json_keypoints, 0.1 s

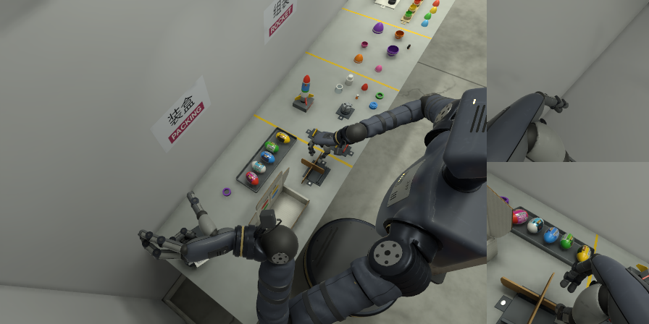R 412 -159 902, 0 20 -98, 100 -3 -1, 24, tips 15 27 124, 24 66 125, 6 66 125, -10 40 66, -21 39 60. L 509 434 1486, 99 -11 -2, -11 -97 -22, 96, tips 15 12 123, 23 -106 124, 6 -106 125, -10 -40 66, -22 -39 60. Camera 255 461 2030, 32 -33 -89, -82 -56 -9
{"right": {"points": [411.8, -182.8, 1019.3, 389.4, -158.1, 901.9, 433.8, -159.2, 901.6], "thumb": [15.3, 27.1, 124.1], "index": [23.5, 66.4, 125.5], "middle": [6.3, 66.4, 125.1], "ring": [-9.8, 40.3, 65.6], "little": [-21.4, 38.8, 59.5]}, "left": {"points": [389.9, 446.4, 1488.4, 502.9, 377.5, 1472.7, 515.4, 489.9, 1498.5], "thumb": [15.1, 12.3, 123.0], "index": [23.2, -105.5, 124.3], "middle": [5.9, -106.1, 125.3], "ring": [-9.7, -39.7, 66.4], "little": [-21.5, -39.1, 60.2]}}

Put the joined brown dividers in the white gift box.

{"right": {"points": [409.6, -182.7, 1006.2, 387.6, -157.8, 888.8, 431.4, -159.0, 888.5], "thumb": [15.4, 28.0, 124.1], "index": [23.8, 66.6, 124.8], "ring": [-9.9, 40.2, 65.7], "little": [-21.2, 38.8, 59.6]}, "left": {"points": [389.9, 446.2, 1488.5, 502.9, 377.2, 1472.7, 515.5, 489.6, 1498.6], "thumb": [15.0, 11.9, 123.1], "index": [22.6, -105.6, 124.3], "middle": [5.5, -106.2, 125.3], "ring": [-9.8, -39.7, 66.2], "little": [-21.4, -39.1, 60.1]}}
